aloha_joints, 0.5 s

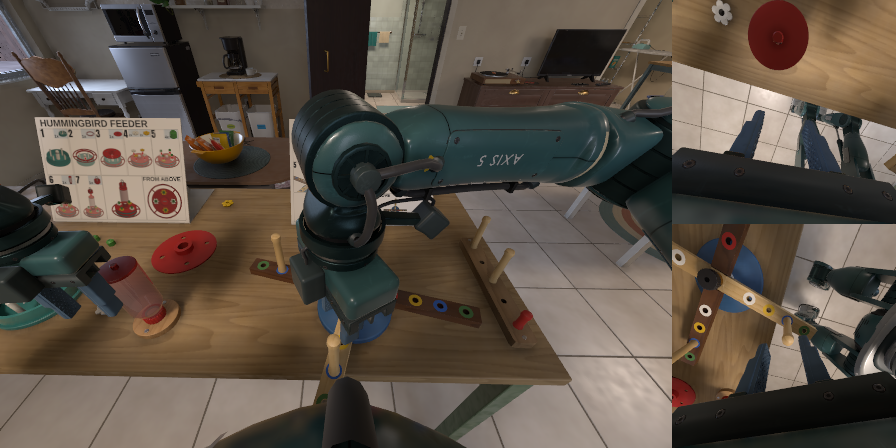R joints 101 14 -80 121 -75 95 -12, 275 6 1077, 1 1 -100, -86 -51 -1, 36. L joints 102 90 -89 133 -81 100 -131, 296 351 1042, 0 0 -100, 10 -100 0, 48. Torso joints 416. Base. Camera 114 4 1354, 77 3 -64, 4 -100 0
[1.786, 1.574, -1.550, 2.320, -1.412, 1.745, -2.286, 0.43, 1.755, 0.243, -1.391, 2.109, -1.313, 1.665, -0.210, 0.33, 0.416, 0.000, 0.000, 0.000]

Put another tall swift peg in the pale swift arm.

[1.786, 1.574, -1.550, 2.320, -1.412, 1.745, -2.286, 0.43, 1.734, 0.548, -1.384, 2.037, -1.331, 1.750, -0.582, 0.33, 0.416, 0.000, 0.000, 0.000]
